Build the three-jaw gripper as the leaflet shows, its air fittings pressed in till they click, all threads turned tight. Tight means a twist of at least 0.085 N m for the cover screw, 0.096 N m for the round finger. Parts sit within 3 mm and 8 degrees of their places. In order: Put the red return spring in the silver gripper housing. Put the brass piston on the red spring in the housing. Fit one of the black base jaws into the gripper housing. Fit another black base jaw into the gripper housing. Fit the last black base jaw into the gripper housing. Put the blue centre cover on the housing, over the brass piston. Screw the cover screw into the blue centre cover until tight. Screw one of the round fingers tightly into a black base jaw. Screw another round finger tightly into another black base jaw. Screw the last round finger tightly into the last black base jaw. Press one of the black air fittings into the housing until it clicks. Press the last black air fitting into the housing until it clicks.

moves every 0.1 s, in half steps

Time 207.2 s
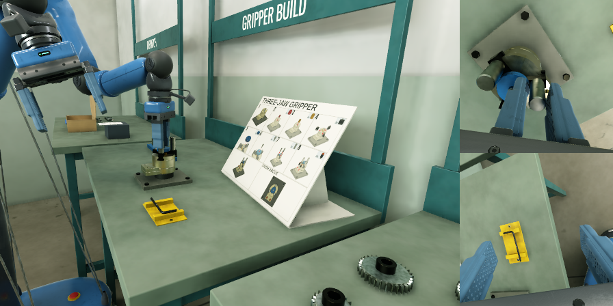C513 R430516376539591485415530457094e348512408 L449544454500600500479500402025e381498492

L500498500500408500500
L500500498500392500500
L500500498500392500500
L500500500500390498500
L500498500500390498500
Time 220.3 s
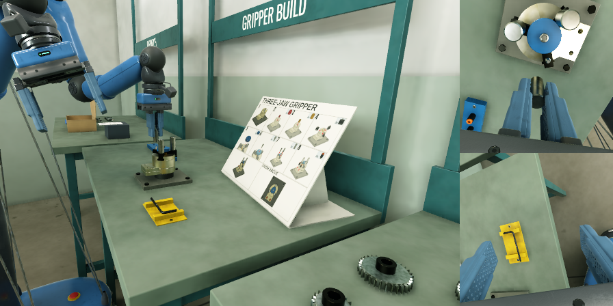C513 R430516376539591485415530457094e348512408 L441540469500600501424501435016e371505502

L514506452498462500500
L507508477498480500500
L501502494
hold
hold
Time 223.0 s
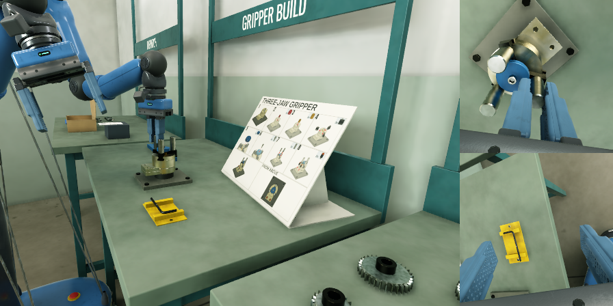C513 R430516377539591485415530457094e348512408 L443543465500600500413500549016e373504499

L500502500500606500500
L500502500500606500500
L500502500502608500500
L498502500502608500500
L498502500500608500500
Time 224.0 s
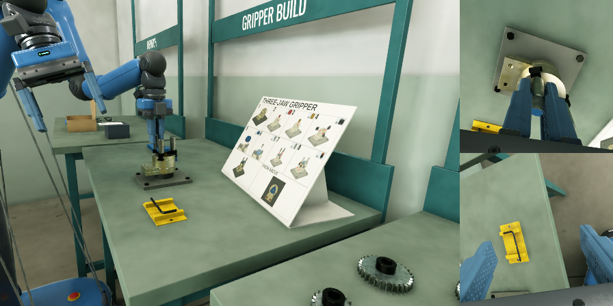C513 R430516376539591485415530457094e348512408 L443543464501600500584499554016e373504499

L498502502500606502500
L498502502500608500500
L498502502500608500500
L498502502500608500500
L500502502500608500500
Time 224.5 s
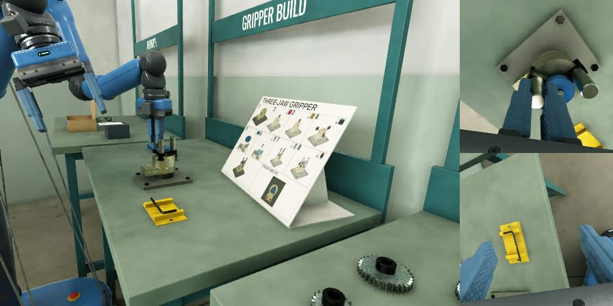C513 R430516376539591485415530457094e348512408 L443543464500600500590499457016e373504499

L500502502502608500500
L500502502502606500500
L500502502500606500500
L500502502500608500500
L500504502500602500510
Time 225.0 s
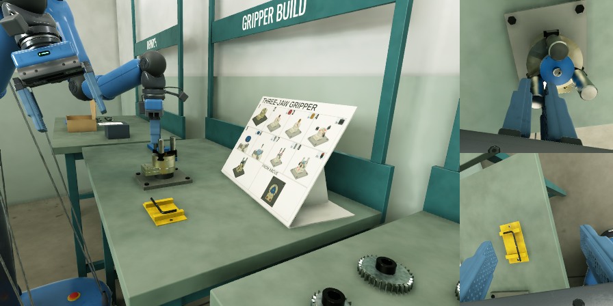C513 R430516376539591485415530457094e348512408 L442543464500600500510500401016e373504499

L500504502500566500509
L500504500500526500500
hold
hold
hold
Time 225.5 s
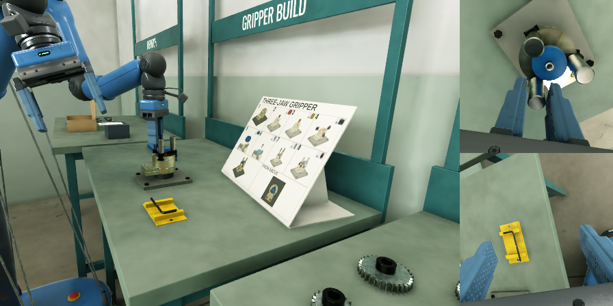C513 R430516377539591485415530457094e348512408 L442544464500600500480500402025e373504499

hold
hold
hold
L500498500500454500500
L500498500500408500500
L500498500500392500500
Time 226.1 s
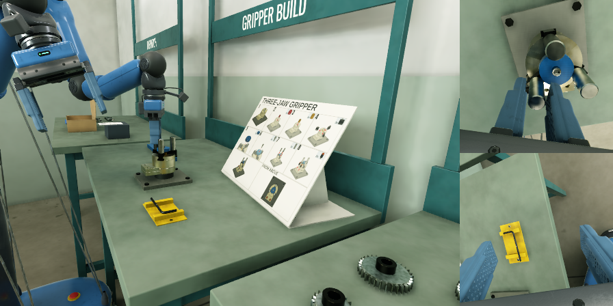C513 R430516376539591485415530457094e348512408 L443544464500600500524500403025e373504499

L500500500500390500500
L500500500500390500500
L500498500500390500500
L500498498500390500500
L500500498500392500500
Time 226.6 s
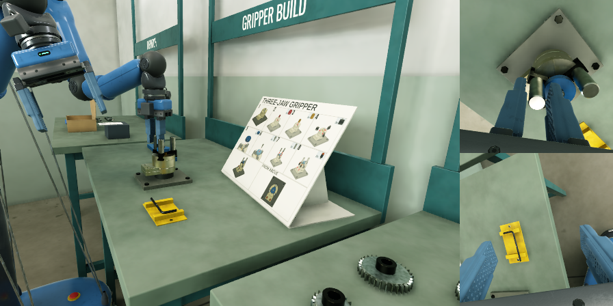C513 R430516377539591485415530457094e348512408 L443544464500600500596500472025e373504499

L502500500500392500500
L502498500500392500500
L500498500500390500500
L500500500500390500500
L500500502500392500500
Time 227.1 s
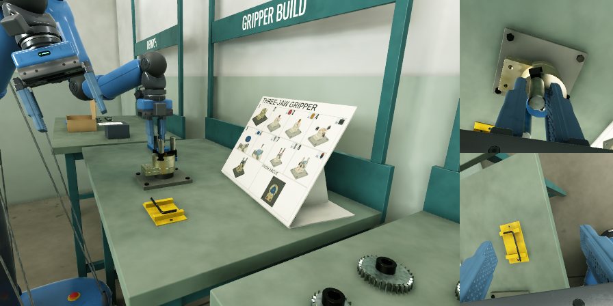C513 R430516377539591485415530457094e348512408 L443544464500600500573500569025e373503499

L500498502500390500500
L500498502500390500500
L502498500500392500500
L500500500500390500500
L500500502500390500500
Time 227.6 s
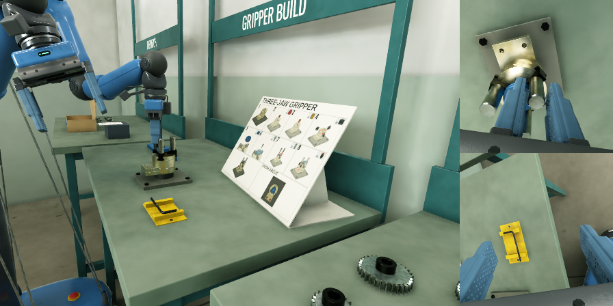C513 R430516376539591485415530457094e348512408 L443544464500600500477499597025e373503499

L500498502500392500500
L500498500500392500500
L498500500500390498500
L498500500500390498500
L498498502498390500500
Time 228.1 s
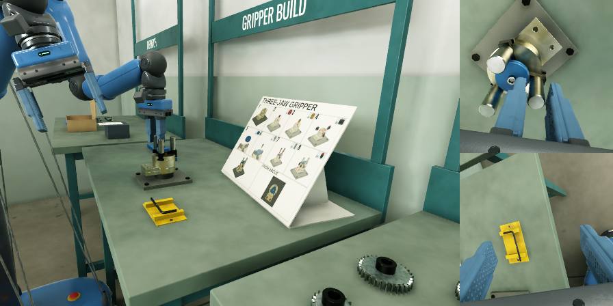C513 R430516376539591485415530457094e348512408 L443543465500600500404500530025e373504499

L500498502498392500500
L500500500500392500500
L498500500500398500475
L498500500500434500500
L500500500500474500500
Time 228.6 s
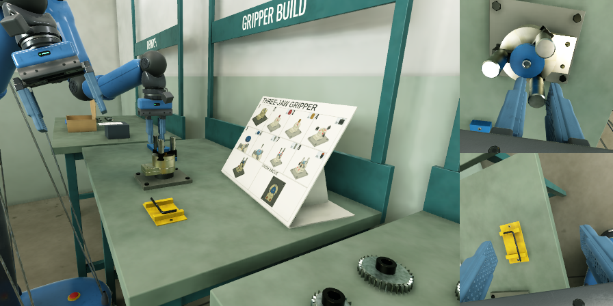C513 R430516377539591485415530457094e348512408 L443543465500600500413500451025e373504499

L500498500500494500500
hold
hold
hold
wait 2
L500500500500546500500
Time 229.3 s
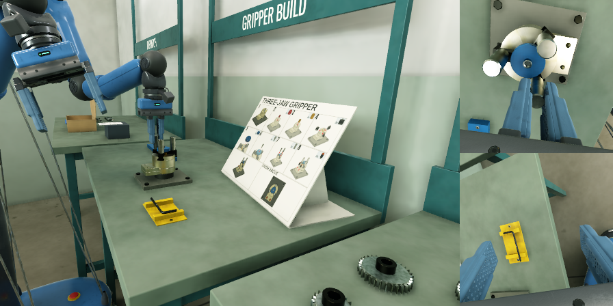C513 R430516376539591485415530457094e348512408 L443543465500600500411500454016e373504499

L500500500500592500500
L500500500500608500500
L500500500500610500500
L500500500500610500500
L500500500500608500500
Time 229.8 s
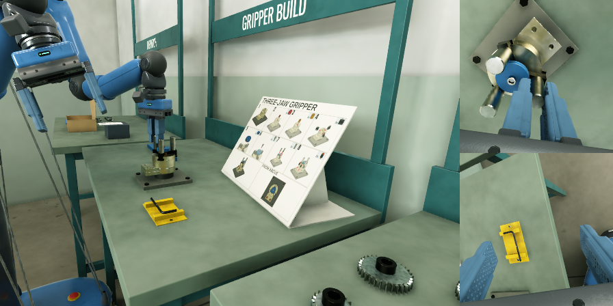C513 R430516376539591485415530457094e348512408 L443543465501600500415501552016e373504499

L500500500500610500500
L500500500502610500500
L500500500502610500500
L500500500500608502500
L500500500500608502500
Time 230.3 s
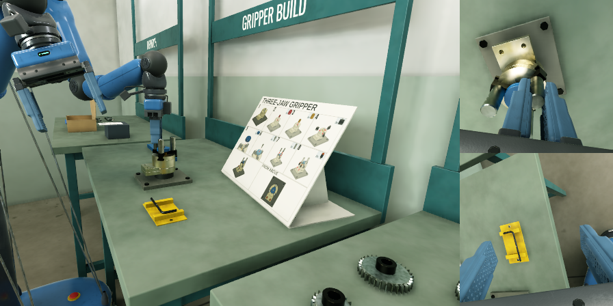C513 R430516376539591485415530457094e348512408 L443543464500600500502500600016e373503499

L498500500500610500500
L498500500500610500500
L498500500502610500500
L500500500502610500500
L500500500500608500500
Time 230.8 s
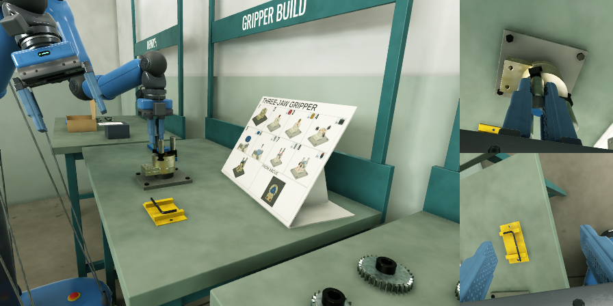C513 R430516376539591485415530457094e348512408 L443543464500600500587500548016e373503499

L500500500500608500500
L500500500500610500500
L500500502500610500500
L500500502500610498500
L500500502500610498500
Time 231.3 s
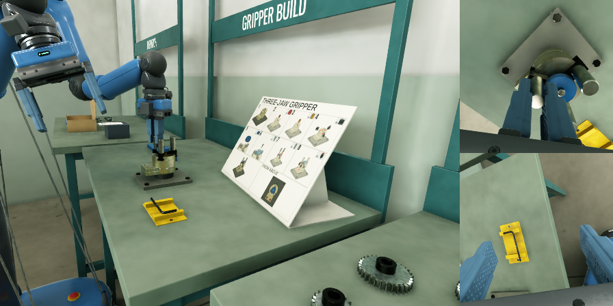C513 R430516376539591485415530457094e348512408 L442544464500600500586500449016e373504499

L500500502500610500500
L500500502500608500500
L500500502500608500500
L500500500500610498500
L500500500500602498510
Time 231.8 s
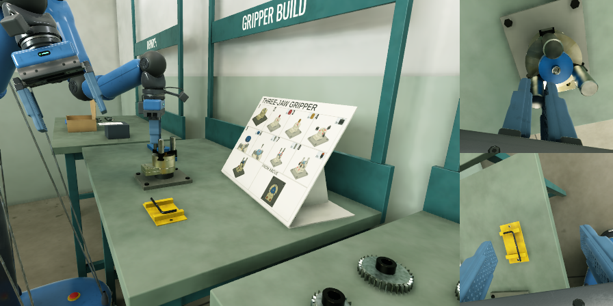C513 R430516377539591485415530457094e348512408 L442544464500600500501500400016e373504499

L500500500500566500509
L500500500500526500500
L500500500500506500500
hold
hold
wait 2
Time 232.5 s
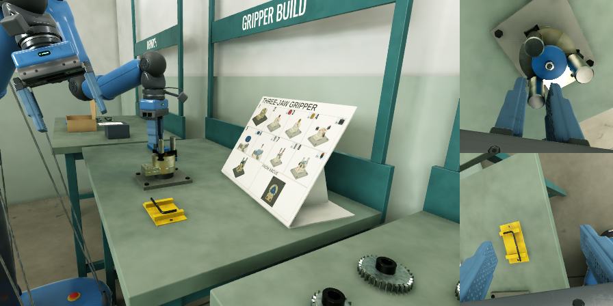C513 R430516376539591485415530457094e348512408 L442544464500600500480500402025e373504499

L500500500500454500500
L500500500500408500500
L500498500500392500500
L500498500500390500500
L500500498500390500500
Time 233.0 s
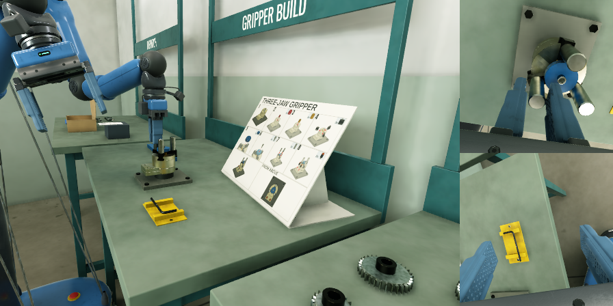C513 R430516376539591485415530457094e348512408 L443544464500600500562500421025e373504499

L500500498500390500500
L500500500500392500500
L502500500500392500500
L502500500500390500500
L500498500500390500500
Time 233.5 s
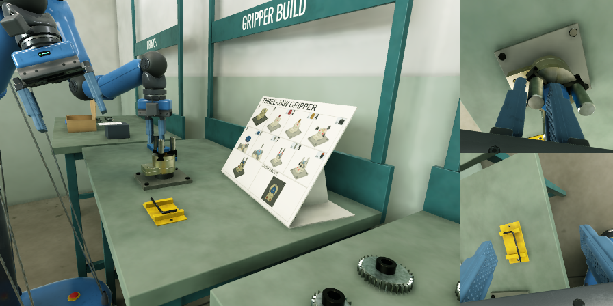C513 R430516377539591485415530457094e348512408 L443544464500600500599500513025e373503499

L500498500500392500500
L500500500500392500500
L500500500500390500500
L500500502500390500500
L500500502500390500500
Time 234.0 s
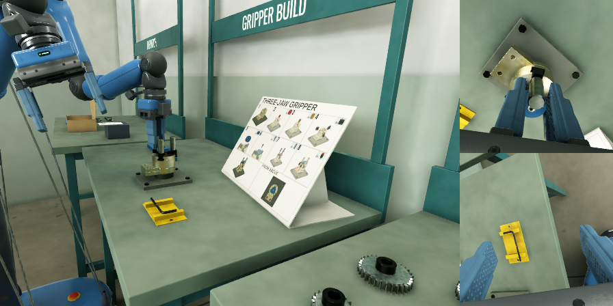C513 R430516376539591485415530457094e348512408 L443544464500600500539500592025e373503499

L500498502500390500500
L500498500500392500500
L500500500500392500500
L500500500500390500500
L500500502500390500500
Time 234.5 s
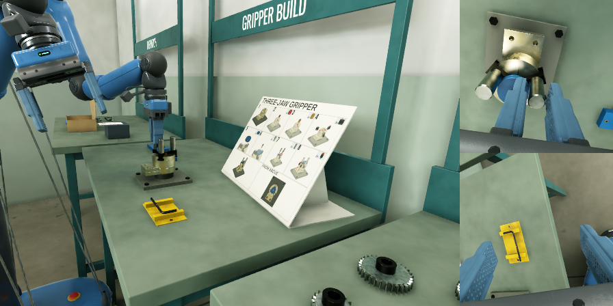C513 R430516376539591485415530457094e348512408 L443544464500600500440500580025e373503499

L500500502500392500500
L498500502500390500500
L498498500500390500500
L498498500500390500500
L500500500500390500500
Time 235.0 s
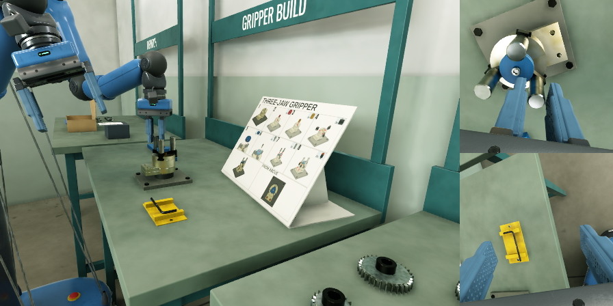C513 R430516377539591485415530457094e348512408 L443544465500600500401500488025e373504499

L500500500500398500475
L500500500500436500500
L498500500500474500500
hold
L500498500
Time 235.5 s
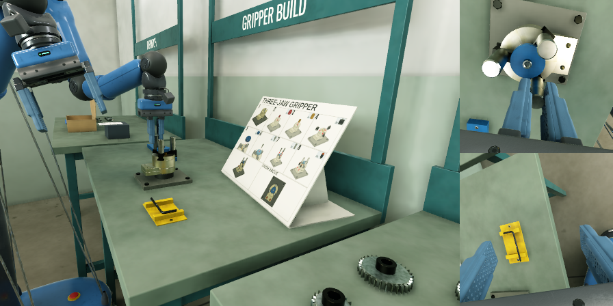C513 R430516377539591485415530457094e348512408 L443544465500600500413500450016e373504499

hold
hold
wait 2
L500500500500546500500
L500500500500592500500
L500498500500608500500
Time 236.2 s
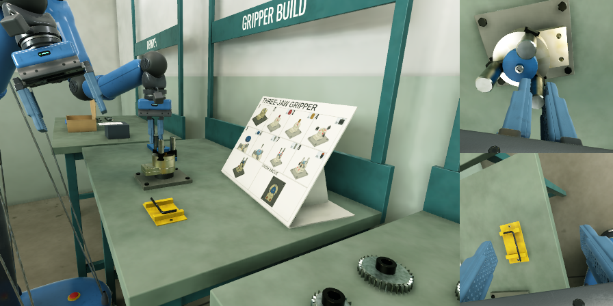C513 R430516377539591485415530457094e348512408 L443544465500600500400500492016e373504499

L500498500500610500500
L500500500500610500500
L500500500500610500500
L500500500500610500500
L500500500500608500500
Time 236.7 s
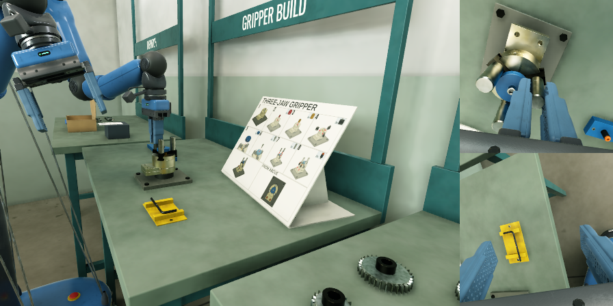C513 R430516376539591485415530457094e348512408 L443544465500600500443500582016e373504499

L500500500500610500500
L500500500500610502500
L500500500500608500500
L498500500500608500500
L498500500502610500500
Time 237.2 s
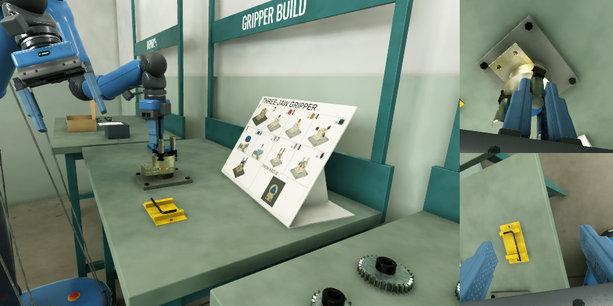C513 R430516376539591485415530457094e348512408 L443544464500600500542500591016e373504499

L500500500502610500500
L500500500500610500500
L500500500500610500500
L500500500500610500500
L500500500500608500500
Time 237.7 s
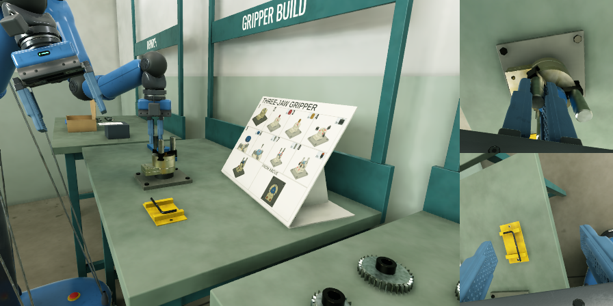C513 R430516376539591485415530457094e348512408 L443544464500600500600500509016e373503499

L500500500500608498500
L500500500500610498500
L500500502500610500500
L500500502500610500500
L500500502500610498500
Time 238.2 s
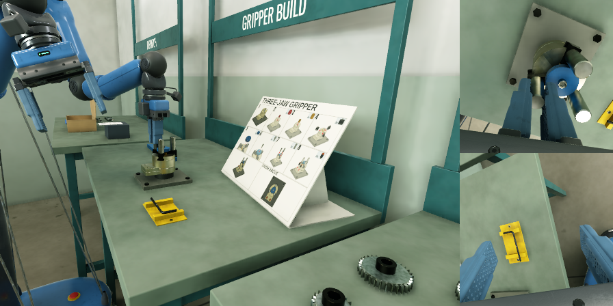C513 R430516376539591485415530457094e348512408 L442544464500600500558500419016e373504499

L500500502500610498500
L500500502500610500500
L502500500500602500510
L502500500500566500509
L500500500500526500500
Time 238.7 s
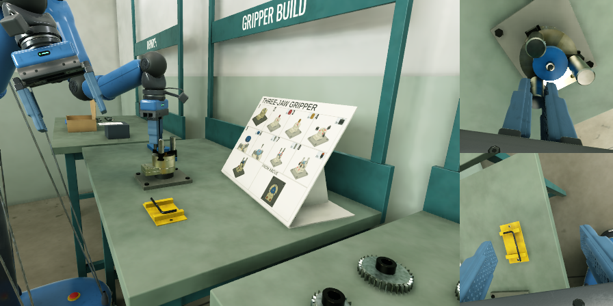C513 R430516377539591485415530457094e348512408 L443544464500600500481500402016e373504499

hold
hold
hold
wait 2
L500498500500454500500
L500500500500408500500
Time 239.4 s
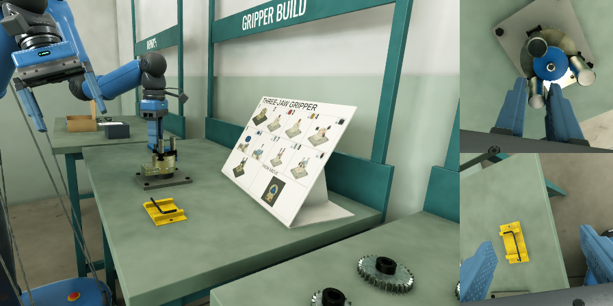C513 R430516377539591485415530457094e348512408 L442544464500600500494500400025e373504499

L500500500500392500500
L500500500500390500500
L500498498500390500500
L500500498500390500500
L500500500500392500500
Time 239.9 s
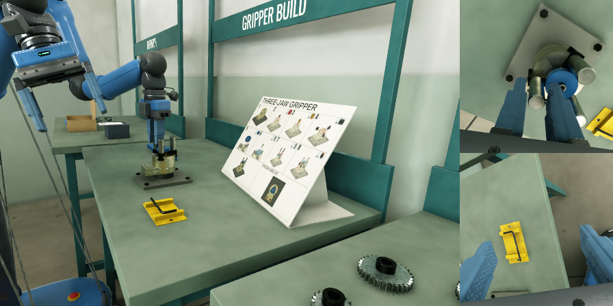C513 R430516377539591485415530457094e348512408 L443544464500600500583500444025e373504499

L500500500500392500500
L500498500500390500500
L500498500500390500500
L502500500500390500500
L502500500500390500500
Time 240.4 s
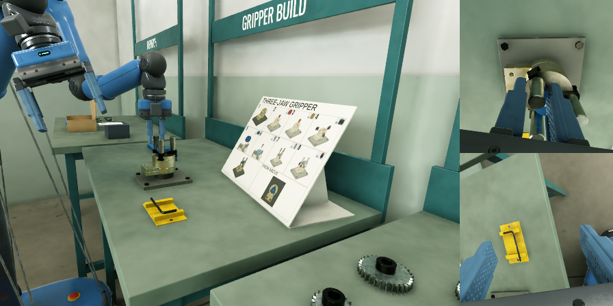C513 R430516377539591485415530457094e348512408 L443544464500600500590500543025e373504499

L500500500500392500500
L500500502500392500500
L500500502500390500500
L500498502500390500500
L500498500500390500500
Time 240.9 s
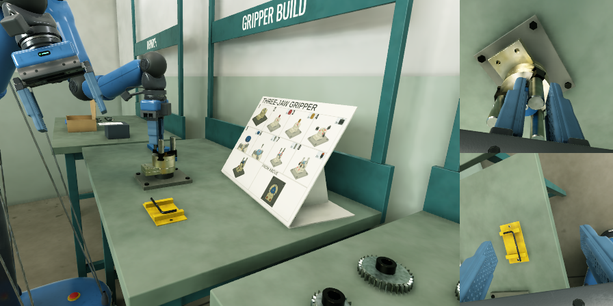C513 R430516377539591485415530457094e348512408 L443544464500600500508500600025e373504499

L500500500500390500500
L500500502500390500500
L500498502498392500500
L500500500498392500500
L498500500500390500500
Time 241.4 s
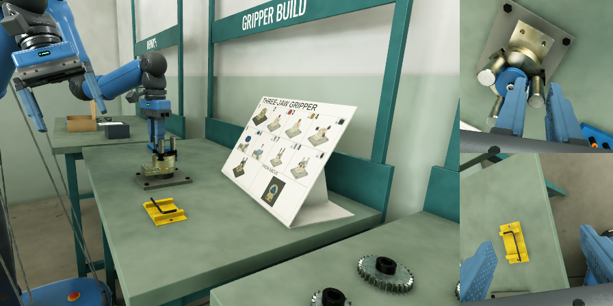C513 R430516376539591485415530457094e348512408 L443544465500600500418500558025e373504499

L498500500500390500500
L498500500500392500500
L498500500500392500500
L500498500500398500475
L500498500500434500500
